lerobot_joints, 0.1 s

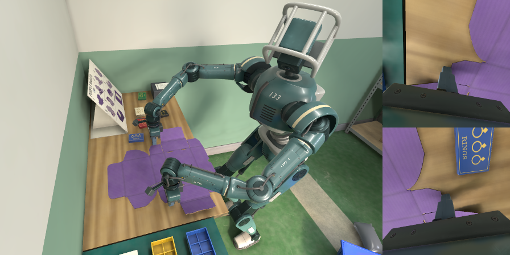R joints 86 26 -107 65 -85 71 -141, 572 -186 13, 1 0 -100, 0 -100 0, 0. L joints 62 23 -60 64 59 -94 34, 572 181 13, 0 1 -100, 0 -100 -1, 0. Torso joints 364. Base. Camera 697 683 832, -27 -73 -63, -95 30 6
{"right_j1.pos": 86.3, "right_j2.pos": 26.3, "right_j3.pos": -107.3, "right_j4.pos": 65.2, "right_j5.pos": -85.1, "right_j6.pos": 71.1, "right_j7.pos": -141.2, "right_grip.pos": 0, "left_j1.pos": 62.1, "left_j2.pos": 22.7, "left_j3.pos": -60.2, "left_j4.pos": 64.5, "left_j5.pos": 58.8, "left_j6.pos": -94.2, "left_j7.pos": 33.9, "left_grip.pos": 0, "t1.pos": 363.8, "forward.pos": 0.0, "left.pos": 0.0, "turn_left.pos": 0.0}

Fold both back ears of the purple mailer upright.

{"right_j1.pos": 87.7, "right_j2.pos": 26.4, "right_j3.pos": -106.7, "right_j4.pos": 66.4, "right_j5.pos": -84.5, "right_j6.pos": 72.3, "right_j7.pos": -140.4, "right_grip.pos": 0, "left_j1.pos": 63.2, "left_j2.pos": 22.4, "left_j3.pos": -59.7, "left_j4.pos": 65.6, "left_j5.pos": 59.4, "left_j6.pos": -95.9, "left_j7.pos": 34.8, "left_grip.pos": 0, "t1.pos": 363.8, "forward.pos": 0.0, "left.pos": 0.0, "turn_left.pos": 0.0}
